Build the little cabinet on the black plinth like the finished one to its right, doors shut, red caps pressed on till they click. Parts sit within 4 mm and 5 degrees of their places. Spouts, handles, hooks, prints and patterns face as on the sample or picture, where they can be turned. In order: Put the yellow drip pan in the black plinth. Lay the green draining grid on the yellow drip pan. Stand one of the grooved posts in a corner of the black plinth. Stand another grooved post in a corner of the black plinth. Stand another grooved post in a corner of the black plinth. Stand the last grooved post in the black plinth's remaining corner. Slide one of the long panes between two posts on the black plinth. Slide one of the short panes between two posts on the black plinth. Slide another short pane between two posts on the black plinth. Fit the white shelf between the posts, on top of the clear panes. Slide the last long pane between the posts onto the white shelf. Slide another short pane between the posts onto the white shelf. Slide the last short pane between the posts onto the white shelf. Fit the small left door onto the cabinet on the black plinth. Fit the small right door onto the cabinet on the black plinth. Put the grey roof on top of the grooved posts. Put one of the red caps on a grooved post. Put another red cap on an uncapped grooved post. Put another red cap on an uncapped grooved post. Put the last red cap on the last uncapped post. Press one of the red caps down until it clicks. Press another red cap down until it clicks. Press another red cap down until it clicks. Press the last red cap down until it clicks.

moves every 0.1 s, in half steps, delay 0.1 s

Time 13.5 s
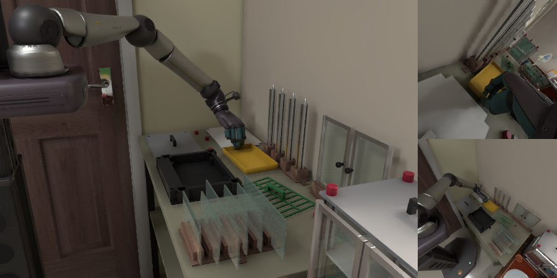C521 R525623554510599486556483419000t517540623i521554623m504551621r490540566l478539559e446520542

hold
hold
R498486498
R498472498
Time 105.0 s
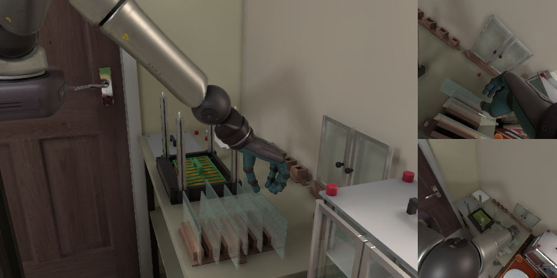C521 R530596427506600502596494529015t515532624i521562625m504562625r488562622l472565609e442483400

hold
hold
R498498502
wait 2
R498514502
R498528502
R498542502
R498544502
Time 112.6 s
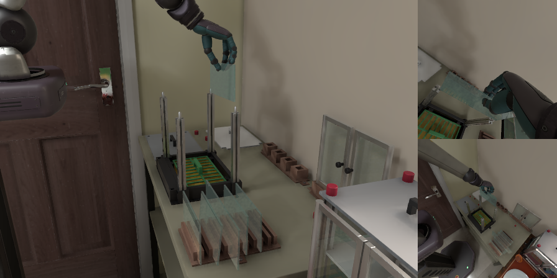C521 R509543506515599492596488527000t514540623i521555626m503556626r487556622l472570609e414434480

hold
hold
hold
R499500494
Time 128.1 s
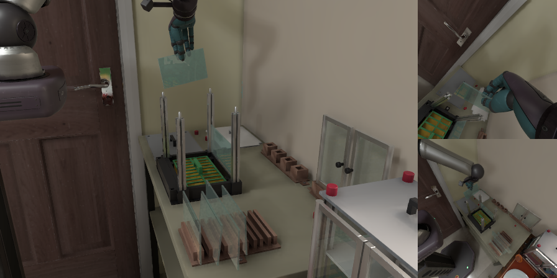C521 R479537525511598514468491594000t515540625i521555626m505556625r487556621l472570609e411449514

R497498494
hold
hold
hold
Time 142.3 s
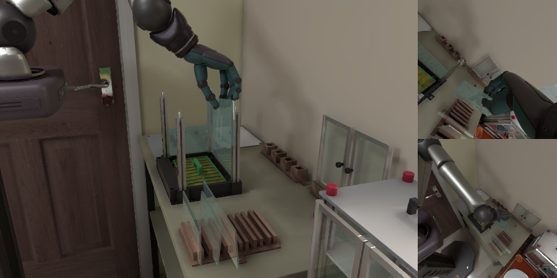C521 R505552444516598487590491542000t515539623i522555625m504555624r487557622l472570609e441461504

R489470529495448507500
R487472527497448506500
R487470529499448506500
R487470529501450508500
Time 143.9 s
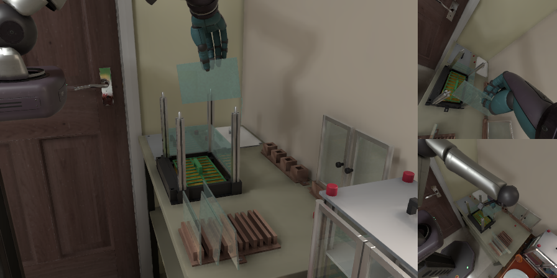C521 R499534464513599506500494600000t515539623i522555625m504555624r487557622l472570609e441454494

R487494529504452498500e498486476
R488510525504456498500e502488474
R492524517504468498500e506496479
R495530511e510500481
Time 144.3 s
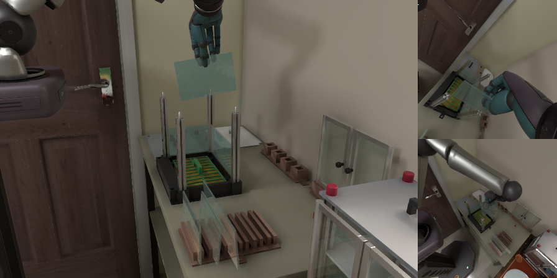C521 R497534469512599511474492596000t515539623i522555625m504555624r487557622l472570609e440452491

R496524504e507502489
Re503500494
R498504498500498500500
R498500498
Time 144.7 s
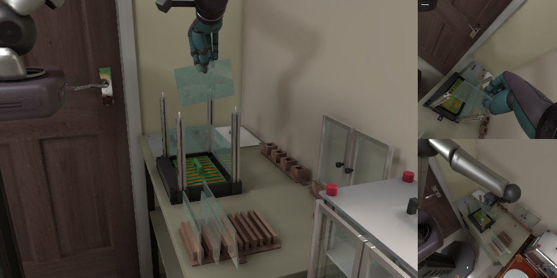C521 R496537470511599513469491595000t515539623i522555625m504555624r487557622l472570609e442452489

hold
hold
hold
hold
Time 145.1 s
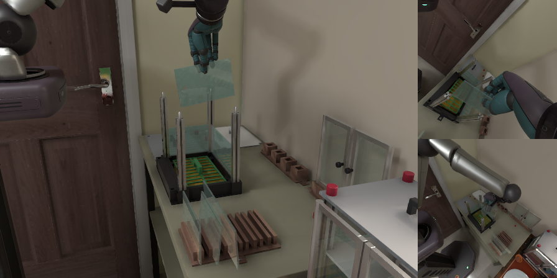C521 R496538470511599513468491594000t515539623i522555625m504555624r487557622l472570609e442452489

hold
R498498496
hold
hold
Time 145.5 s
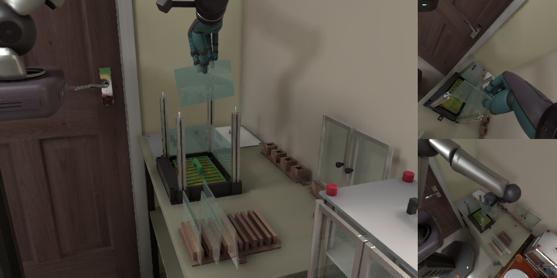C521 R496538470511599513468491594000t515539623i522555625m504555624r487557622l472570609e442452489

R500506498502500498500
R502514498506500497500
R502522498
R502526498
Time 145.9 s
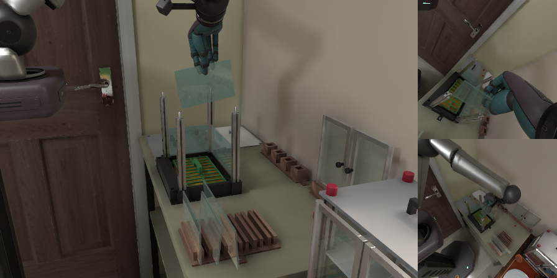C521 R497539470512598514468490594000t515539623i522555625m504555624r487557622l472570609e442453488

R500524498
R498522498
R498518498
R498514498
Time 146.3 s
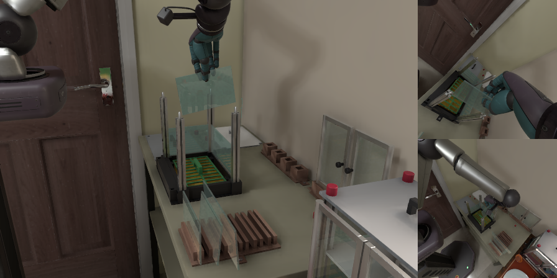C521 R497543470512598515468489594000t515539623i522555625m504555624r487557622l472570609e445454488

R498514498
R498514498
R498512498498500502500
R498510498499502506500
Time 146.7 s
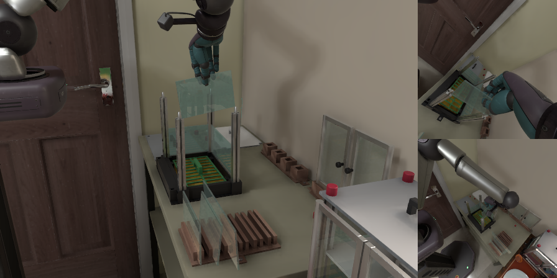C521 R497545470512598515468489594000t515539623i522555625m504555625r487557622l472570609e446456488

R502512500497502510500
R506514501495500515500
R510518503494500519500t500503500i499500500m500501501
R512520503494500521500t501504501i498498500m501501502
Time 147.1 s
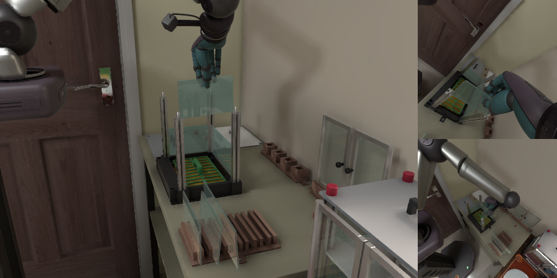C521 R498547470507599514469489595000t514540623i522554625m504555625r487557622l472570609e447457488

R508518501496500516500t501503501i498496499r500499500
Rt502505500i499496499r500497499
Rt502507499i500495499m500499499r501496498
Rt502508498i501495499r501495498
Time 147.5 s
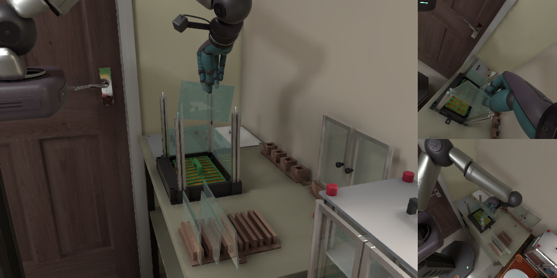C521 R499549470498599511470489595001t514540625i520555626m505557627r487557622l472570609e451462488

hold
hold
R498484498t500497499i501504500m499498498r500499499
R498466498t499496499
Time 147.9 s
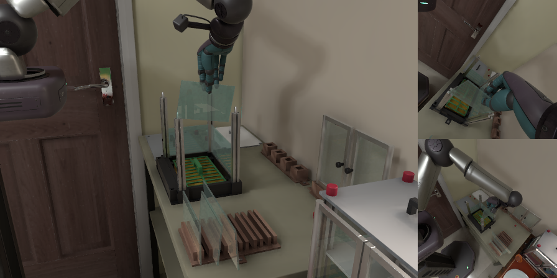C521 R499549470498599511470489595001t514540625i521554626m504557626r488557622l472570609e451462488

R498450500i501504501r499499499e481472490
R498446500t500501498i500499500m500499500e476464480
R498460500t501504499i499497499m500500501e482470480
Ri499496499m500501501r500501501
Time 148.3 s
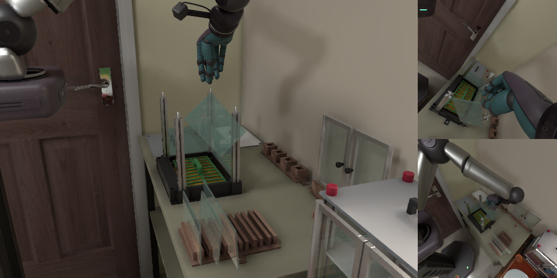C521 R499543471498599511470489595003t514538623i522557626m504555625r487555621l472570609e449458487

Rt501503500r501501501
R500496498
hold
hold
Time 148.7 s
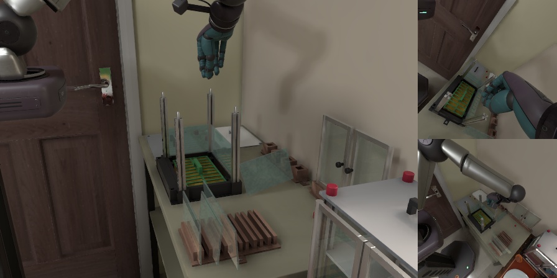C521 R499541470498599511470489595000t515541623i521554626m504556625r488556622l472570609e447456486

hold
hold
hold
hold
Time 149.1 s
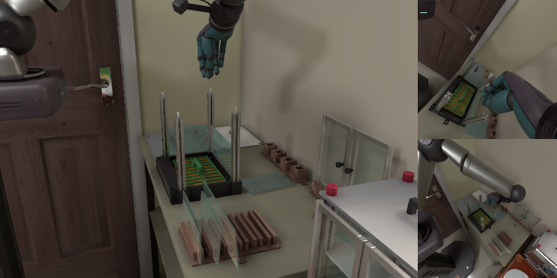C521 R499541470498599511470489595000t515541623i521554626m504556625r488556622l472570609e447456485

hold
Rt502501500i500503500
Rt521508498i502519503m500511504r499503501
Rt541523488i504556496m499542506r498520504l497508500
Rt544537473i505571481m500568496r496549501l493522497
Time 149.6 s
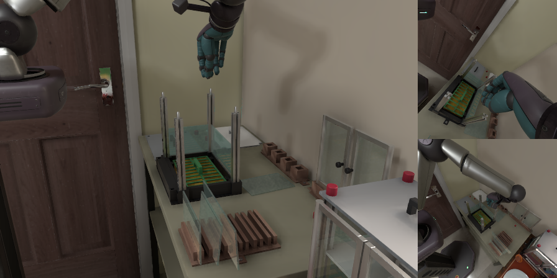C521 R499541470498599511470489595001t521543623i521561627m504559627r488557622l472570609e447456485

Rt525545461i504563468m501577476r496573482l490539486
Rt501540463m502553472r497562473l492538481
Ri501514487m501524481l495527481
Rt494511489m500508491
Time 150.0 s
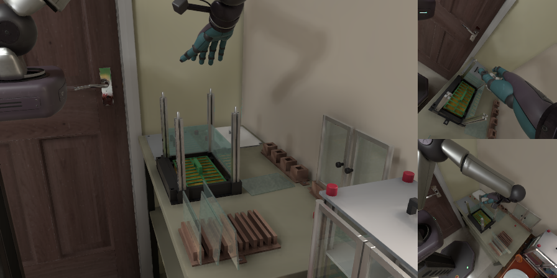C521 R499541470498599511470489595035t565592584i527639601m504645611r483631610l462609598e447456485

Rt495505497i500501499r500505495l499506494
Ri498497503m500501499r502494506l503498503
Rl504498503
Ri499497504
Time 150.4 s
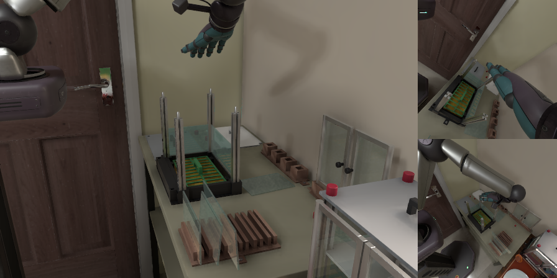C521 R499541470498599511470489595029t557604574i527642598m504653602r483642600l461622587e447456485

Ri500497503l501498503
Ri500497503
Ri500497503
Ri500497503l501496503
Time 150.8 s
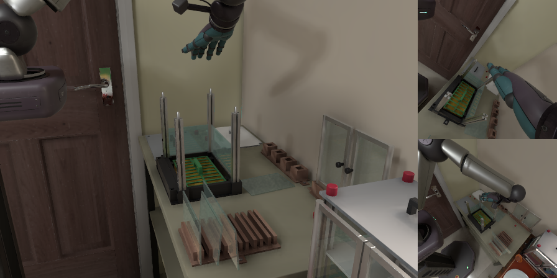C521 R499541470498599511470489595026t556604574i525638602m504652603r484636606l464618591e447456485

Ri500497503l501496504
Ri499497503
Ri499497503l501497502
Rl501495504
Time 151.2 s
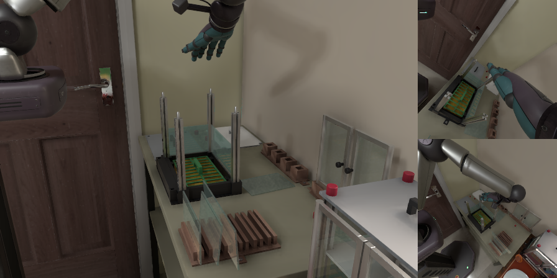C521 R499541470498599511470489595024t556604574i525634606m504652603r484636606l465614595e447456485

Ri500500501
Rl500497502
Ri500501499l500499501
Ri500501499
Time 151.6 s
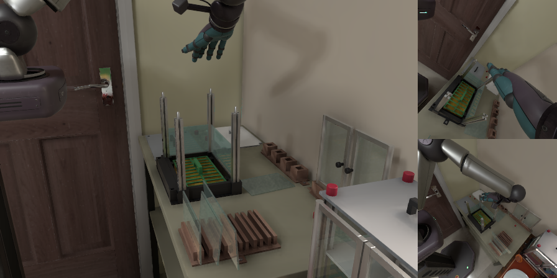C521 R499541470498599511470489595024t556604574i525634608m504652603r484636606l466609599e447456485

R506504497498502500500i501503497
R520510496498504500500i501503497
R546524494496508500500i501503497
R573540491494512501500i500503497
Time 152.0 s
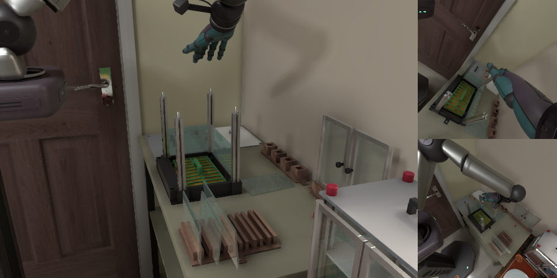C521 R500541470498599510471489595024t556604574i525633608m504652603r484636606l466609599e448457485

R601554488492516499500
R619564487490518499500
R627570488490520499500
R629578488490520499500
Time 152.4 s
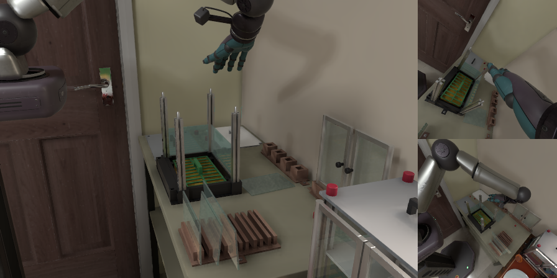C521 R514549469498600507478493597024t556604574i525633608m504652603r484636606l466609599e457466483

R617592489492518497500
R603608488492516497500
R575626491
R550640495496508498500
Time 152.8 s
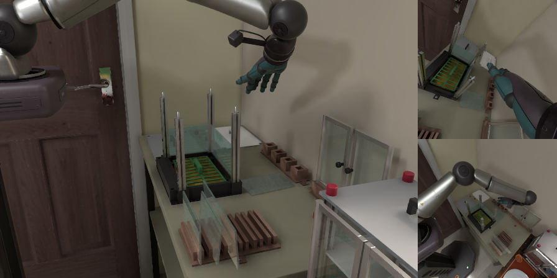C521 R536565467499600501489499599024t556604574i525633608m504652603r484636606l466609599e469488475

R526650498
R512654499
R502656498
R498656498
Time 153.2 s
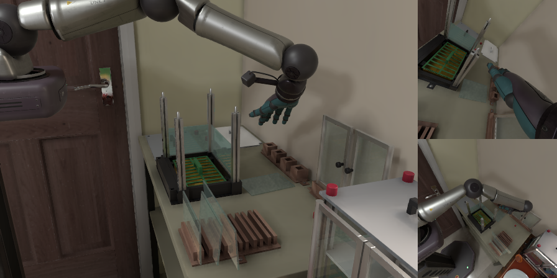C521 R541585466499600499491501600024t556604574i525633608m504652603r484636606l466609599e473500471

R498654498i500503497
R496652498
R498636500
R496616500
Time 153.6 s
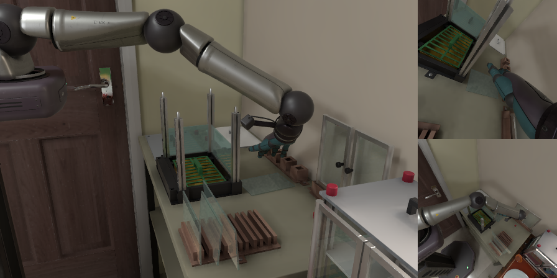C521 R541610466499600499491501600024t556604574i525633608m504652603r484636606l466609599e474518467

R496584500
R496558500
R498536500
R498526498
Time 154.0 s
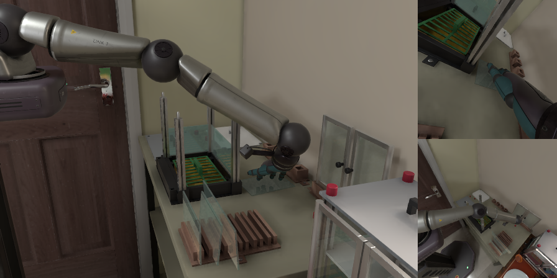C521 R541626466499600499491501600024t556604574i525633608m504652603r484636606l466609599e472533460

R499518488502504498500
R498510474500508498500i501503497
R498508460500514500500i501503497r499499501
R499504452498516500500i501503497r499497503
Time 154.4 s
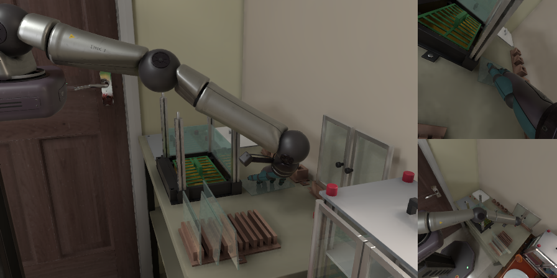C521 R541629465500600501493499600025t556604574i525636605m504652603r484638605l466609599e471537457

R499502448498520500500i501503497r498495504
R497502448498522500500i501503497
R491500449496530500500r497495504
R487500451496538500500i500499501r498493506
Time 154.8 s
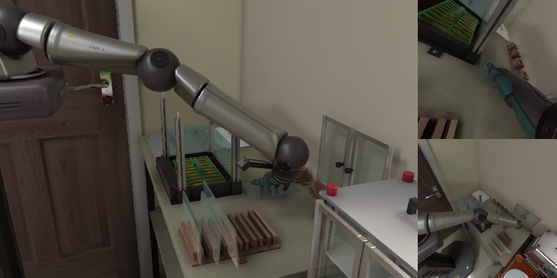C521 R541630458500600501502499600027t556604574i526639602m504653603r484638604l466609599e472536454

R480500460496546500500i499496504m500499501r499492507
R475500470498550500500i499496504m501499501
R470502479498552500500i499495504m501499501r501492506
R466502485496552502500i499494505r501493505
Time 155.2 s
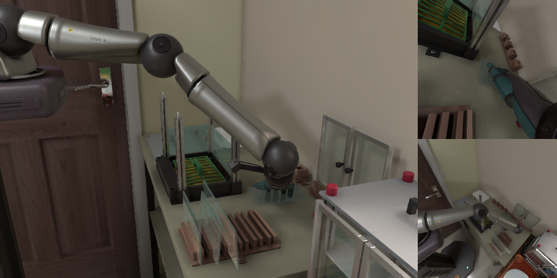C521 R539629452500600501524499597025t556604574i526637604m504652604r483637605l466609599e473527458

R467502489496552502500i498492506m500501500r502494505
R467502489496552502500i498495505r502494505
R467504491496554502500i497497503
R467504493496554502500i496497503m499502497r500495504e498448526
